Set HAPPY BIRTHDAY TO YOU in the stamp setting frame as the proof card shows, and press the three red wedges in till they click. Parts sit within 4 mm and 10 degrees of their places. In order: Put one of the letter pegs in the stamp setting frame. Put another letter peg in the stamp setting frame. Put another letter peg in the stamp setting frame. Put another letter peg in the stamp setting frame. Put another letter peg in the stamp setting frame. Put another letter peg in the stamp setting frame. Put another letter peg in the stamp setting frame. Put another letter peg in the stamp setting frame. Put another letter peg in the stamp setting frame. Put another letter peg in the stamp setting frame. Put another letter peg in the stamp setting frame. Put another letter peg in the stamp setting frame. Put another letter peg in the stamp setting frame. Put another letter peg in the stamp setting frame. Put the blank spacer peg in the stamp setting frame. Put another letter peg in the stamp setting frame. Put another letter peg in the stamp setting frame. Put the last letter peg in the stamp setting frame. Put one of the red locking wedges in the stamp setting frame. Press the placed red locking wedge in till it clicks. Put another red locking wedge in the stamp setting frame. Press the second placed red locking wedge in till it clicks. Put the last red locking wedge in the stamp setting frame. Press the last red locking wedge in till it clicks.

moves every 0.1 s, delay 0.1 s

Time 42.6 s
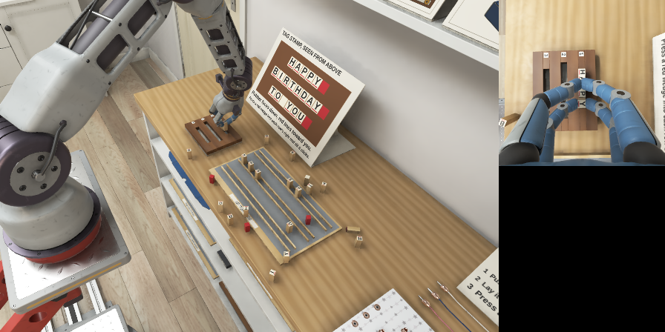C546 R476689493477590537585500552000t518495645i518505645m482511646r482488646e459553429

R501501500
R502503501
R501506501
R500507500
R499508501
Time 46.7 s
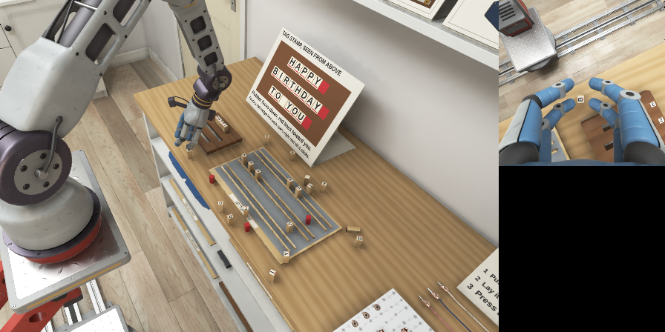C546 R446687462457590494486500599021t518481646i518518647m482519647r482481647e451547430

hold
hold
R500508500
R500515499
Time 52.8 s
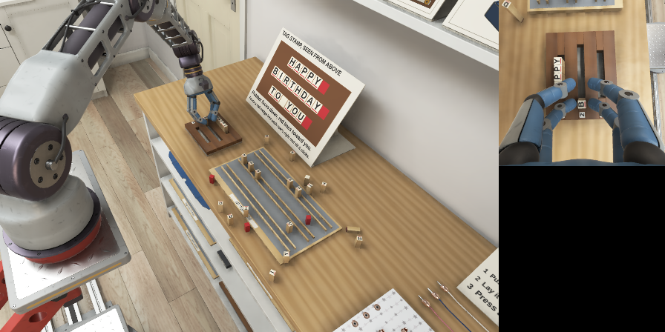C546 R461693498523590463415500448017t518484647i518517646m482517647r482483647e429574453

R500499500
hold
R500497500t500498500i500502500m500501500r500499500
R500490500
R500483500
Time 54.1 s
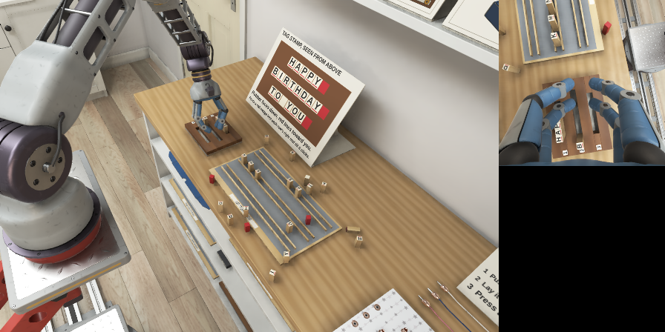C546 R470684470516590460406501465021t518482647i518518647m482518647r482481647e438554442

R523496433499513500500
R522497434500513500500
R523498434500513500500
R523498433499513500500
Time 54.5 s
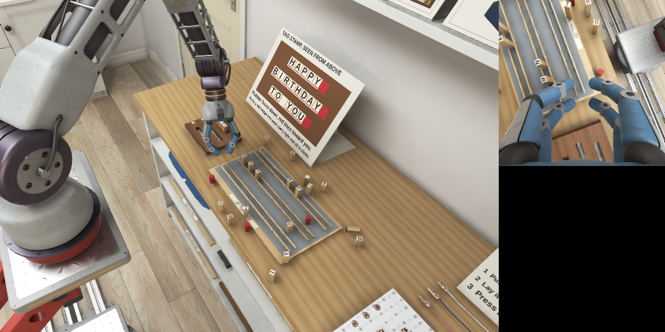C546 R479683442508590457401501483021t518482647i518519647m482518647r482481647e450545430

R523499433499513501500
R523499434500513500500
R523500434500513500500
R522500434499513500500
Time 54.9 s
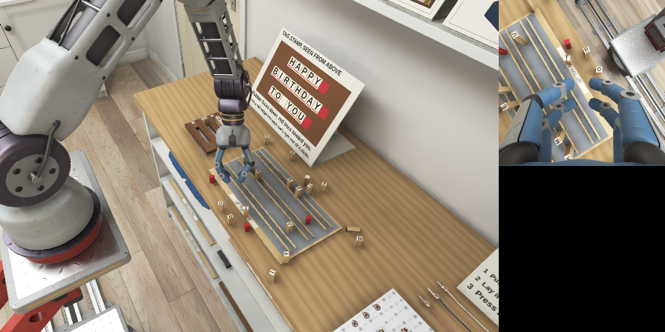C546 R488683414499590457400500502021t518482647i518519647m482518647r482481647e463540415

R523502434499513500500
R523502434500512500500
R523503434500512500500
R523503434499513500500
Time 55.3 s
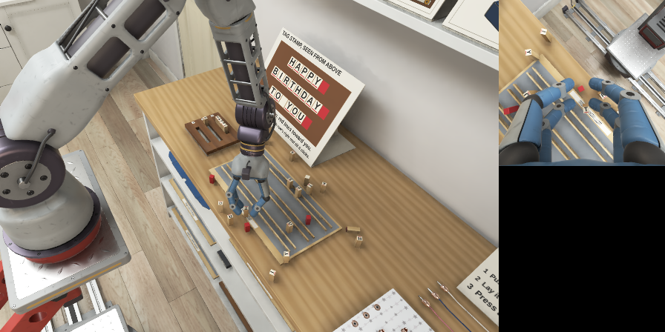C546 R497684386491590458402499521021t518482647i518519647m482518647r482481647e476539396

R523503434499513499500
R523503436499513499500
R519504444499511500500
R516504455499509500500
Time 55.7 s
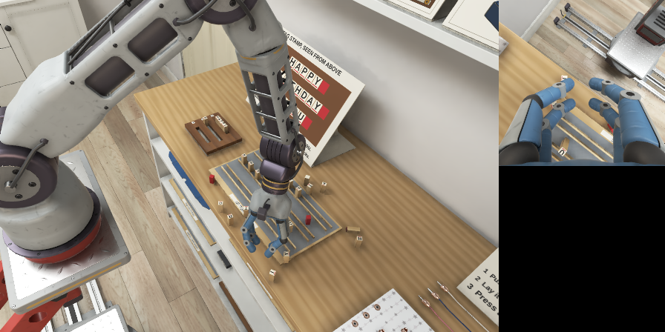C546 R506686360483590460408500538021t518482647i518519647m482518647r482481647e485541376

R510505471500505500500
R505506486500502499500
R502504496
hold
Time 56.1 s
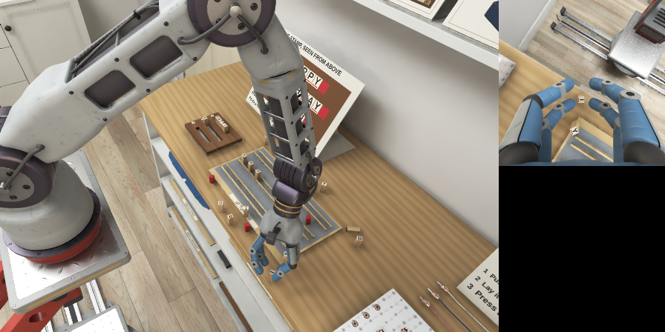C546 R509688352482590461410500543021t518482647i518519647m482518647r482481647e488543370

R500500500
hold
R500501500
R500508500500501500500
R500515499
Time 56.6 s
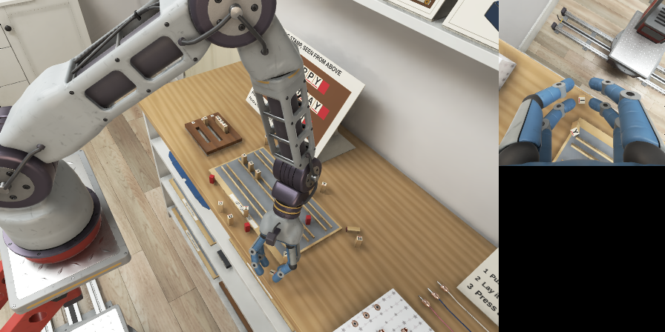C546 R509689352482590461410500543021t518482647i518519647m482518647r482481647e489544370

R500518499
R500515500t500502500i500498500m500498500r500502500
R500510500t500506500i500495500m500495500r500505500
R500504500500500500500m500495500r500505500
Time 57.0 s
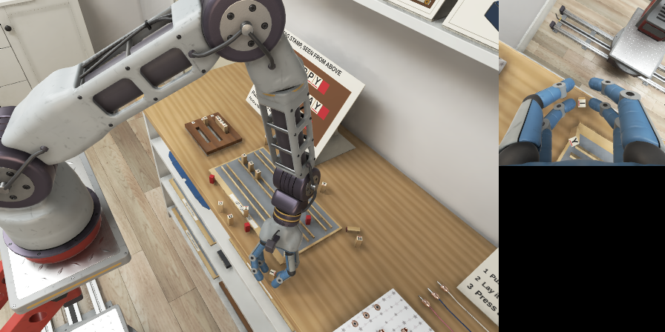C546 R509695352481590461410500544017t518484647i518517647m482517647r482483647e492549370

R500501500t500506500i500495500m500495500r500505500
R500499500t500506500i500495500m500495500r500505500
R500492500t500506500i500495500m500494500r500506500
R500484501t500506500i500495500m500499500r500500499
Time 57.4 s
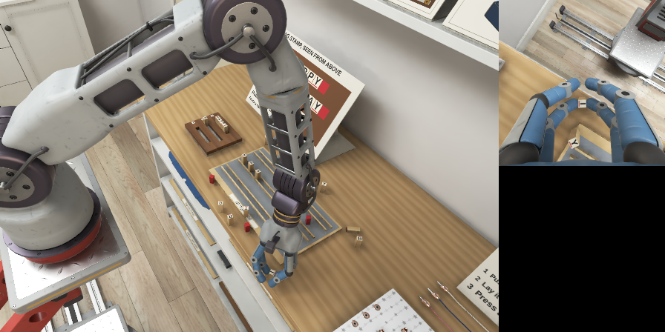C546 R509694351481590461410500544003t518492647i518511647m482513648r482487648e491548370

R499475503500501500500i500495500m500500499r500500499
R498471508500503500500i500495500
R492474521500509500500t500503499i500497499m500494498r500506499
R487482536500516500500t500507497i500491496m500487496r500512496
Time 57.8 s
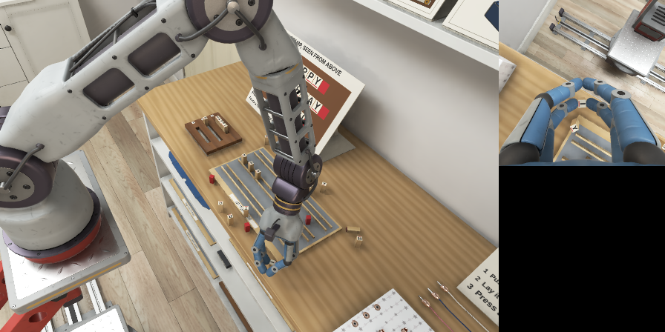C546 R508683356479590462413501549000t518494647i518508647m482513647r482486647e486540372

R481489551500522501500t500512493i500485491m500481492r500519492
R478494561500526501500t500514492i500481489m500478489r500522489
R476497566500528501500
R475497567500529500500r500521490
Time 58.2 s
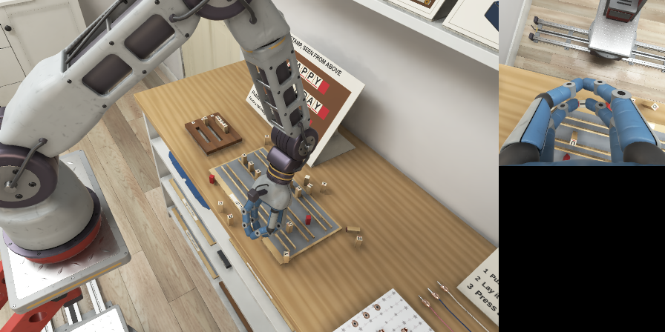C546 R499680380467590471434501575000t518497646i518507646m482511647r482488647e481539383

R475497567500529500500i500482491m500479490
R476498568501529500500
R476499568501529500500
R476499567501529500500
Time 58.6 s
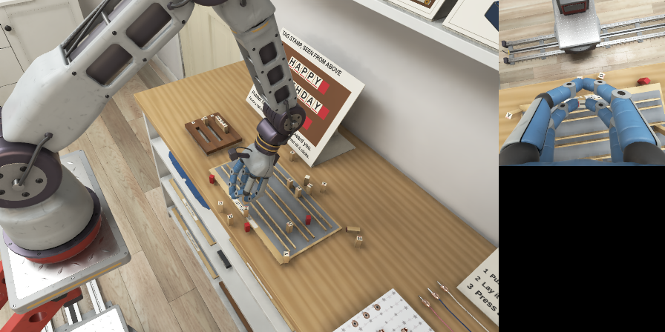C546 R488679408459590486470501595000t518497646i518507646m482511647r482488647e476539395

R477500567501529501500
R478501567501529501500
R477501568501529500500
R477501568501529500500
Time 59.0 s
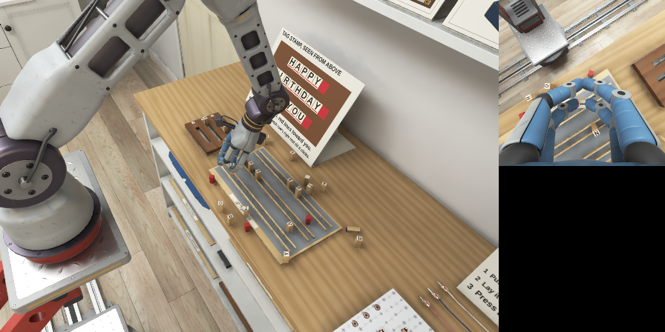C546 R479679437456590503510501600000t518497646i518507646m482511647r482488647e470540406

R478502568501529500500
R478503567501529500500
R477504567501529500500
R478504567501529500500
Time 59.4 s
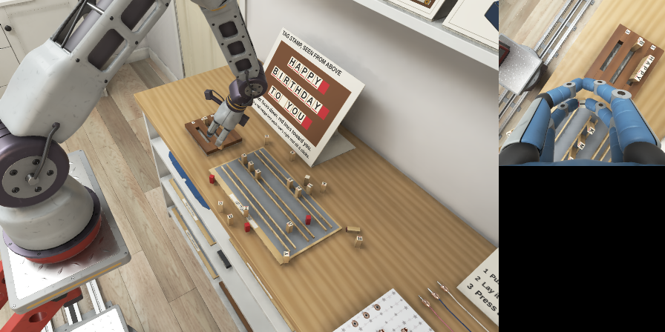C546 R470680465461590520548501587000t518497646i518507646m482511647r482488647e462542418

R479504568501529499500
R479504566501528499500
R481505558501525500500
R486505546501521500500
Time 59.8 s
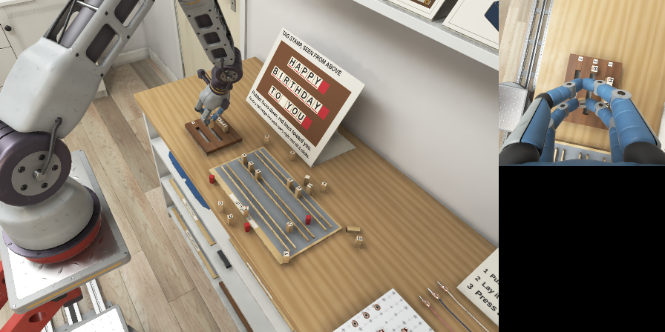C546 R462681492472590533578501563000t518497646i518507646m482511647r482488647e452545429

R492506530501514499500
R496508515501507499500
R499513505
R500516501
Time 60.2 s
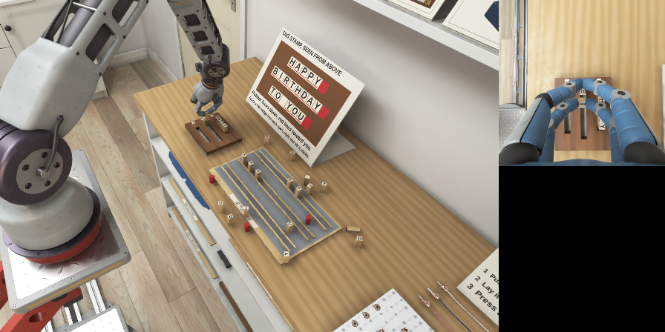C546 R460684500477590537585500552000t518497646i518507646m482511647r482488647e449549433

R500515500
R500509500500500500500
hold
hold
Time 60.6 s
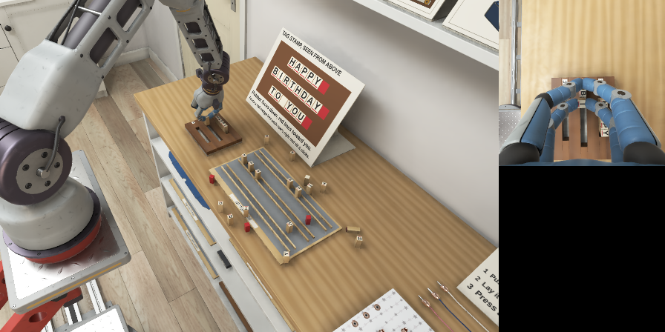C546 R459689500477590537585500552000t518497646i518507646m482511647r482488647e449552435

hold
R501501501
hold
R501502501
hold
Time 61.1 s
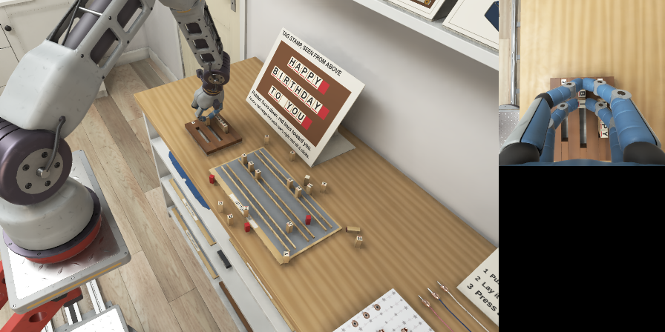C546 R460689501477590537585500552000t518497646i518507646m482511647r482488647e450552435

R500505500
R500507500
R499509501501500499500
R498507501502500497500
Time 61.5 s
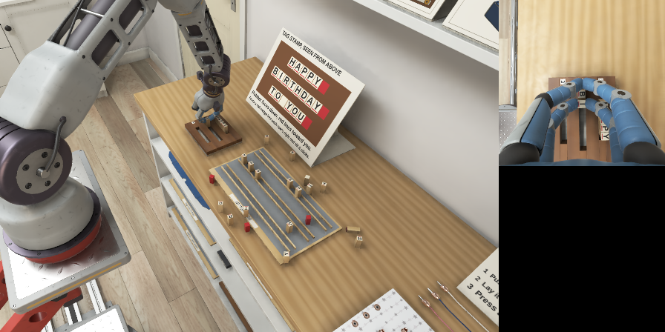C546 R460692501478590538585499552000t518497646i518507646m482511647r482488647e450554436

R497506501
R499504500501500498500
hold
hold
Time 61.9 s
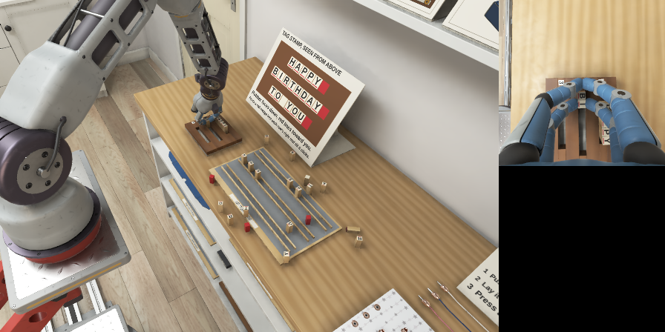C546 R459693501480590539585496552000t518497646i518507646m482511647r482488647e449555437

hold
R499501500501500499500t500510494i500484492m500481491r500519491
R499501500502500497500t500501498i500494497m500490496r500510496
R498501500503500496500t500491500i500505500m500501499r500499499
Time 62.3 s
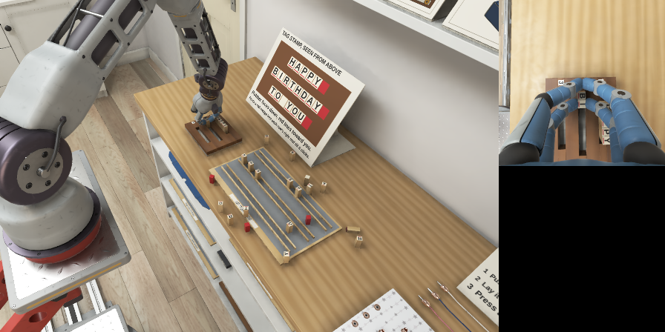C546 R459693501482590540585493552000t518496646i518507646m482511647r482488646e449554437

R498500500503500496500t500488501i500510501m500505500r500496500
R499499500502500497500m500505500r500495500
R500497500t500497501i500504501m500501500r500499501
R501490501498500503500t500498500i500503500m500502500r500498500
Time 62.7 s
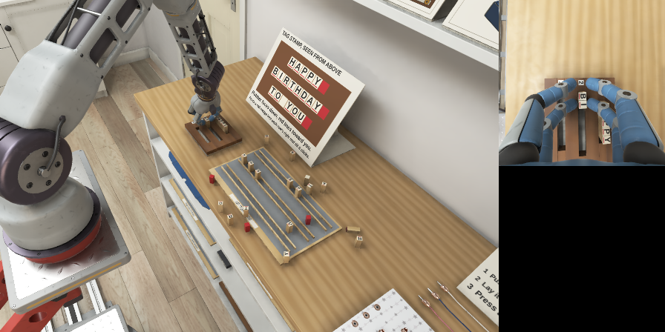C546 R459693501486589543585488552015t518484647i518515647m482516647r482484646e448553437

R501483501496499506500t500497500i500503500m500503500r500497500
R502483497497499505500m500503500
R502488491498497502500r500498500
R505492479499491501500
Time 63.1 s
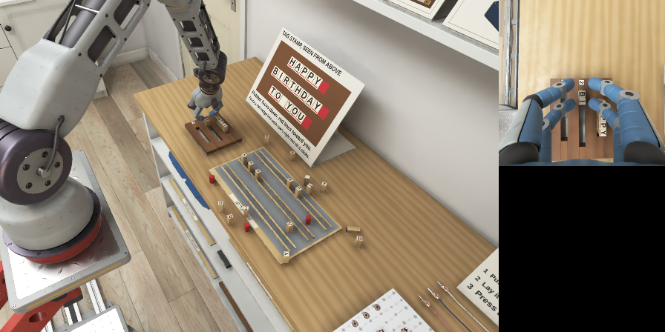C546 R459686500480590539584495554020t518482647i518518647m482519647r482481646e448549434

R508494464500485501500
R511495448500480501500
R513495439499476501500
R514496434499474501500
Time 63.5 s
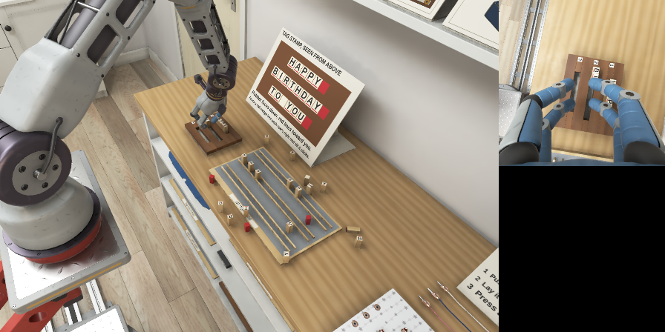C546 R463684480470590532567496574021t518481647i518518647m482519647r482481646e456545425

R514497433499473501500
R514497433499473501500
R515499433498473501500
R515500432498473500500
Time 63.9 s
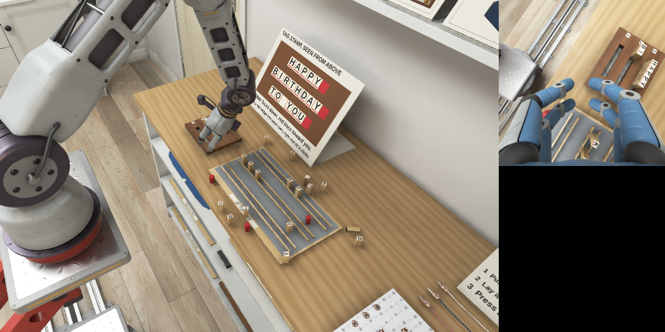C546 R469683452459590518534497594021t518481647i518518647m482519647r482481646e466541413

R515501433498473500500
R515502433498473500500
R515503433498473500500
R515505433498473500500
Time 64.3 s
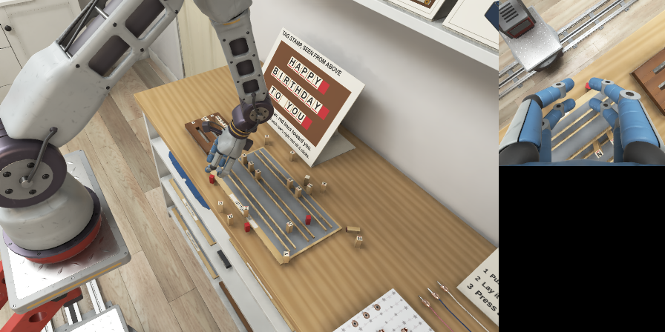C546 R474684423456590500497498600021t518481647i518518647m482519647r482481646e473540403

R515505435498473500500
R514505443498476500500
R511505454499481499500
R508507471499488499500
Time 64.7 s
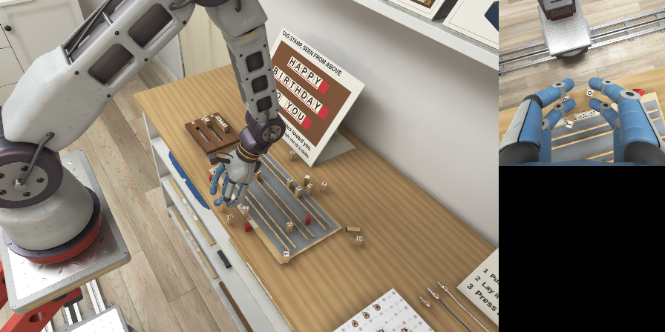C546 R480686399459590485465499594021t518481647i518518647m482519647r482481646e478541394

R504507485499493499500
R502505495
hold
hold
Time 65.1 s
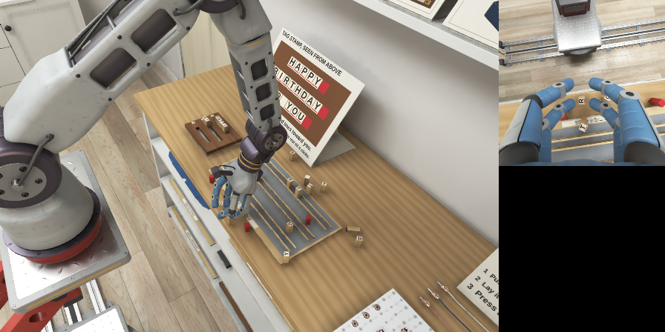C546 R481688395460590482459500591021t518481647i518518647m482519647r482481646e480542393

hold
R500508500500501500500
R501516500
R501519500
R500516500t500502500i500498500m500498500r500501500
